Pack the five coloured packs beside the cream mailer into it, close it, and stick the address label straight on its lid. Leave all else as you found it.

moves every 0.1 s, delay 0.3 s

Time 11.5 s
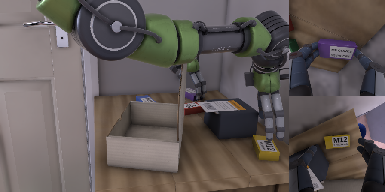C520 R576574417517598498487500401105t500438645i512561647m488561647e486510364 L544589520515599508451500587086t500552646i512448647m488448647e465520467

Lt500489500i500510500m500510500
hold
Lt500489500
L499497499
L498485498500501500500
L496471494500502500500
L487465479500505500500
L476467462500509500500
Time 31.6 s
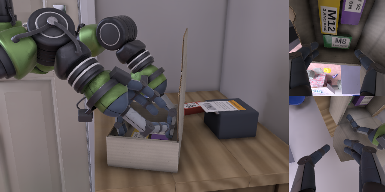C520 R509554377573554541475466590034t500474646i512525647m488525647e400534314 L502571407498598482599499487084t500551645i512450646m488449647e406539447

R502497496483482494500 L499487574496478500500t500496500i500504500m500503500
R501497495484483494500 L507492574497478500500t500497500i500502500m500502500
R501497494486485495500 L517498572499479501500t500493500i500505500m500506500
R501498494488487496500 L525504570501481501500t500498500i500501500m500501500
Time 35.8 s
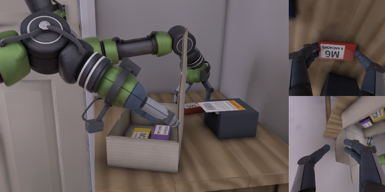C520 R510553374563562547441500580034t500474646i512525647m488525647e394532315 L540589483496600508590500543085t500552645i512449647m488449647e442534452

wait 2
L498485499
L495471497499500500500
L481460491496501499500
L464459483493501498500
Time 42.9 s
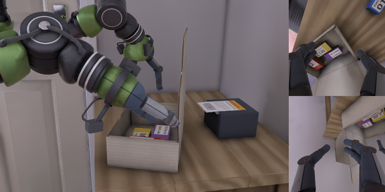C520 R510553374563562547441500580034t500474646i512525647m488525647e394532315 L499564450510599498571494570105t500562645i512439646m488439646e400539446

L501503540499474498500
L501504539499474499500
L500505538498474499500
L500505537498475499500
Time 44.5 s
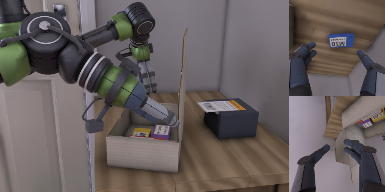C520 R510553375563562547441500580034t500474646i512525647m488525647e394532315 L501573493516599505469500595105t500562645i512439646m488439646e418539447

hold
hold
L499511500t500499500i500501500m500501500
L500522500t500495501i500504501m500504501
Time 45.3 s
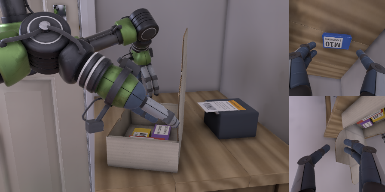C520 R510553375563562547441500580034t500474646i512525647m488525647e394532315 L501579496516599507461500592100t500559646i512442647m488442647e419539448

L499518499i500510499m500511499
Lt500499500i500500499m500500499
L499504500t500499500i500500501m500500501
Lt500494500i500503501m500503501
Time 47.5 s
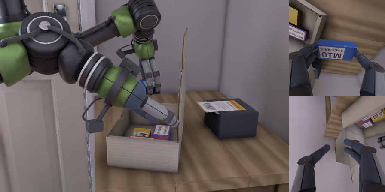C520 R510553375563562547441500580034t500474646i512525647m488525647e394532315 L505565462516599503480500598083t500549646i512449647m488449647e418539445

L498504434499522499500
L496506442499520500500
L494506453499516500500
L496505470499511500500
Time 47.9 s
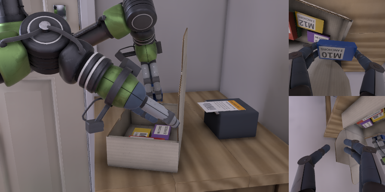C520 R510553374563562547441500580034t500474646i512525647m488525647e394532315 L506564443518598501500499600083t500549646i512449647m488449647e418539444

hold
hold
hold
L499499499
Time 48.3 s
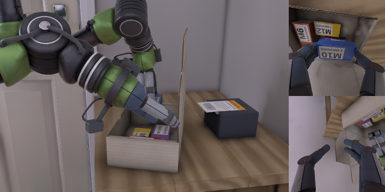C520 R510553374563562547441500580034t500474646i512525647m488525647e394532315 L506566431517598498515500599083t500549646i512449647m488449647e417539443

hold
L499501500
L499511500
L499524501
L499533501
L499537500
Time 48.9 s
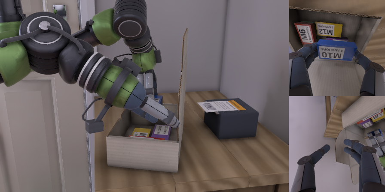C520 R510553374563562547441500580034t500474646i512525647m488525647e394532315 L506567431517598497515500599083t500549646i512449647m488449647e416539443

L499533500
L499527500t500493500i500506500m500507500
L499517500t500498500i500502500m500502500
Lt500501500i500499500m500499500
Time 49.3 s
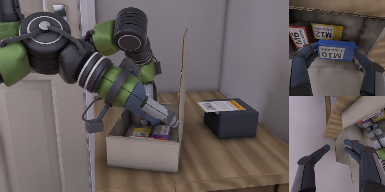C520 R510553374563562547441500580034t500474646i512525647m488525647e394532315 L506577431517598497515500599083t500549646i512449647m488449647e414539444

Lt500502500i500498500m500498500
Lt500503500i500497500m500497500
Lt500504500i500496500m500496500
Li500497500
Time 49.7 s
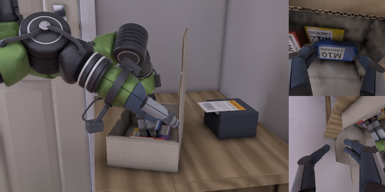C520 R510553374563562547441500580034t500474646i512525647m488525647e394532315 L506583431517598497515500599086t500551646i512448646m488448647e413539444

Lt500503500m500499500
hold
hold
Lt500501500
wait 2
L499488500
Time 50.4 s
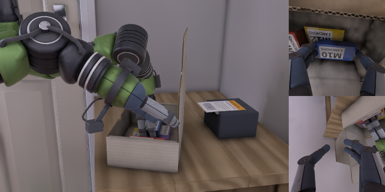C520 R510553374563562547441500580034t500474646i512525647m488525647e394532315 L505583431517598497515500599094t500556646i512444647m488445647e413539444

L499476500
L500462500
L502453501500501500500t500496500i500504500m500504500
L512455502497505501500t500488500i500512500m500512500
L522461503495510502500i500512500m500512500
L526471504494512503500t500489500i500512500m500512500
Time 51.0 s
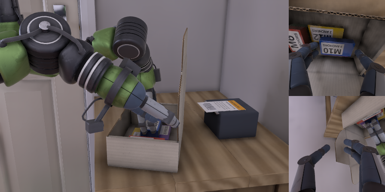C520 R510553374563562547441500580034t500474646i512525647m488525647e394532315 L506575431517598497515500599094t500556646i512445647m488445647e415539444

L523479504494511503500t500488500i500512500m500512500
L515487503t500488500i500512500m500512500
Lt500488500i500512500m500512500
Lt500496500i500503500m500503500
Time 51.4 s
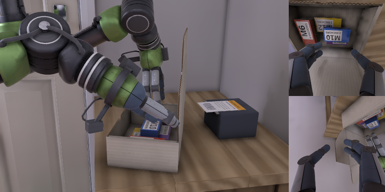C520 R510553374563562547441500580034t500474646i512525647m488525647e394532315 L512563432515598490525506597067t500543646i512458647m488459647e423539442

L500498500t500495499i500503499m500504499
Lt500496500i500503500m500504500
Lt500495500i500505500m500505500
Lm500504500
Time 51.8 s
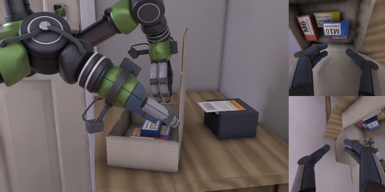C520 R510553374563562547441500580034t500474646i512525647m488525647e394532315 L514561432513598487529509595045t500531646i512469646m488469647e425538442

Li500501500m500502500
B495502503
Li500502500m500501500 B483507510
B469513519
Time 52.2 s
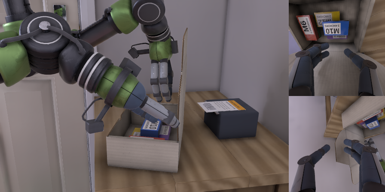C520 R510553374563562547441500580034t500474646i512525647m488525647e394532315 L515561432513598487529509595036t500526646i512473646m488474647e425538441

B457517526
B449519529
B447520530
B452519528
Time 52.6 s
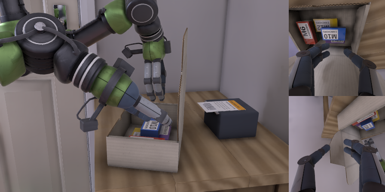C520 R502553381561562550437499578034t500474646i512525647m488525647e385532317 L504561439513598488525509596034t500526646i512475646m488475647e410538446

B461515524
B474510516
B489504508
hold
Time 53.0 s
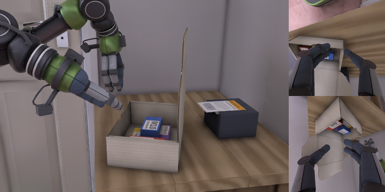C520 R478552396557562554431500572034t500474646i512525647m488525647e370532323 L475560454515598489517509598034t500526646i512475646m488475647e384538452

hold
hold
hold
hold
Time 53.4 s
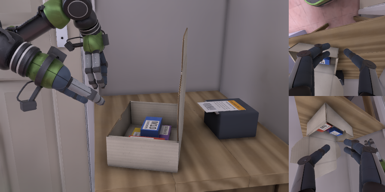C520 R474553399556562556429500571034t500474646i512525647m488525647e368532323 L470561456515598489514509599034t500526646i512475646m488475647e380538453

hold
hold
hold
hold
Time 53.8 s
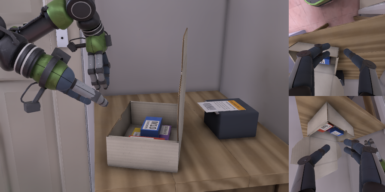C520 R474553399556562556429500571034t500474646i512525647m488525647e368532323 L470561456515598489514509599034t500526646i512475646m488475647e380538453

hold
hold
R511498490500502500500 L508498503498503497500
R525498480500503500500 L519496506497507493500
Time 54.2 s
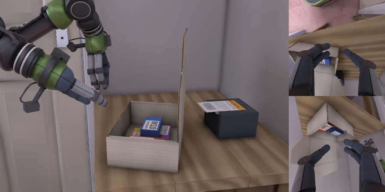C520 R474553399555562556429500571034t500474646i512525647m488525647e368532323 L470561456514598489514509599034t500526646i512475646m488475647e380538453

R541497469500505500500 L531494509495511490500
R551496461500506499500 L539493511494514487500
R556496456500507499500 L543492512493515486500
R558496453500507499500 L545492512492516485500
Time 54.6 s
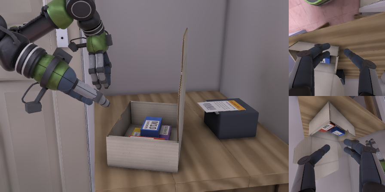C520 R480552394557562554431499572034t500474646i512525647m488525647e367533328 L475560458519597486521510597034t500526646i512475646m488475647e381538453

R558495452500507499500 L545491512492516484500
R557495453499506499500 L545491512492516484500
R550496458499506500500 L546491513492516483500
R541496465499505500500 L546491513492515483500
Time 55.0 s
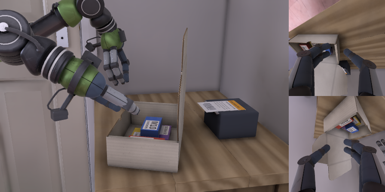C520 R499551381561561551436499577034t500474646i512525647m488525647e374537341 L489558462530592474539513591034t500526646i512475646m488475646e386537455

R526497477 L546491514492515483500
L545492513493515484500
R504498495 L545492513493516484500
L545492512493516484500
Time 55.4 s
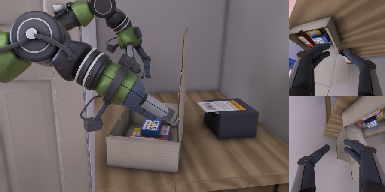C520 R513551370563562547440500580034t500474646i512525647m488525647e385539346 L502556465538584462554513583034t500526646i512475646m488475647e392536459

L545492512492516484500
L544492511492515484500
L540492510493512485500
L532492509495509488500
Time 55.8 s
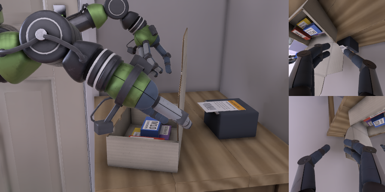C520 R515550368563562546441500581034t500474646i512525647m488525647e386539346 L519553469544572447571507570034t500526646i512475646m488475646e401532464

L521494506497506492500
hold
hold
L500499500
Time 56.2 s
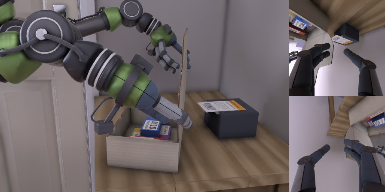C520 R515550368563562546441500581034t500474646i512525647m488525647e386539346 L529551472546563438579502561034t500526646i512475646m488475646e409528469

hold
hold
hold
hold
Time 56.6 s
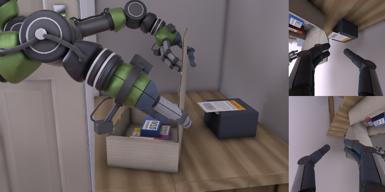C520 R515550368563562546441500581034t500474646i512525647m488525647e386539346 L531550473547562437581500559034t500526646i512475646m488475647e410527469

L499499498
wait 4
R502500512t500503499i500497499m500498499 L496499488t500498500i500501500m500501500
R504500524t500507498i500494498m500494498 L494499477t500493498i500504499m500505499
R505500532t500505500i500494500m500495500 L493500468t500495500i500504500m500505500
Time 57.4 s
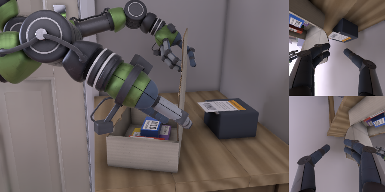C520 R515550368563562546441500581034t500474646i512525647m488525647e386539346 L531550472547562437581500559034t500526646i512475646m488475646e410527469

R505499532t500504501 L493499468t500496500i500504500m500504500
R503499526t500503501i500496501m500497501 L494499474t500497501i500503501m500504501
R501499518t500505500i500495500m500495500 L494499483500499499500t500496500i500504500m500504500
R498499510501501499500t500505500i500494500m500495500 L495499491t500496500i500504500m500505500
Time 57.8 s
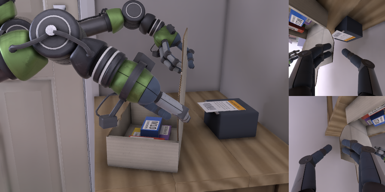C520 R516550376564562546441500581024t500479645i512520647m488520646e389539346 L530550464547562437581500559024t500521645i512479646m488479646e407529466

R497499505t500505500i500494500m500495500 L495499496499498500500t500495500i500505500m500505500
R496499502t500500499i500494500m500501500 L495500498t500501500i500504500m500502500
R496499502500501500500t500499500i500494500 L495500499t500501500i500504500m500499500
R496499502500502500500i500494500 L496499499500499500500i500505500
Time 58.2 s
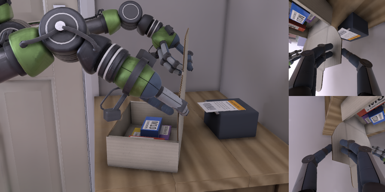C520 R516550381564561546442500581014t500484646i512514647m488516647e390539346 L529550460548561437580499560016t500517646i512483646m488484647e405530464

R496499501i500494500 L496499500
R496500501t500507498i500496498m500495499 L496499500500498499500i500505500
R496500501500501500500t500516494i500490495m500487496 L495499500i500505500
Rt500521490i500487493m500483494 Li500505500
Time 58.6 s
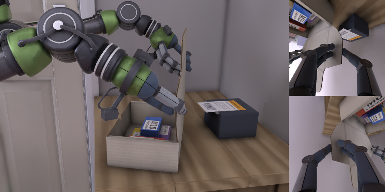C520 R516550382565561545443500582013t500482646i512507647m488518647e389539346 L527550460548561437579500561015t500518646i512488647m488483647e404531464

R498499500t500514493i500490495m500485494 Li500505500
Rt500515493i500488494m500485494 Lt500490497i500505498m500507498
Rt500516491i500486492m500484493 Lt500482492i500510494m500514495
Rt500517491i500485492 Lt500477489i500514492m500517493
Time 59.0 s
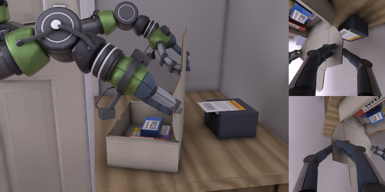C520 R515550382565561545443500582003t500488644i512504645m488514646e389539346 L527550460550561438578500562012t500518646i512495647m488483647e402531463

R499499499t500518491i500484491m500484493 Lt500484492i500511494m500513494
Li500513493m500513494
Ri500483491 Lt500484492i500514492m500513494
Lt500483491i500515492m500514494
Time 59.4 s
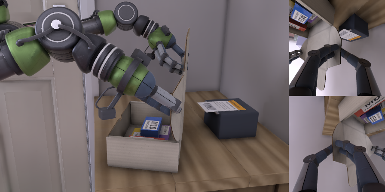C520 R515550382565561545443500582002t500489643i512504645m488512645e389539346 L526550460549561438579500562002t500512643i512496645m488488645e402532463

R496499501500503499500 L496499500500498500500
R490500504500505499500 L488499499500495499500
R483500510501508499500 L480499496499491499500
R479500516501510498500 L474500491499489498500
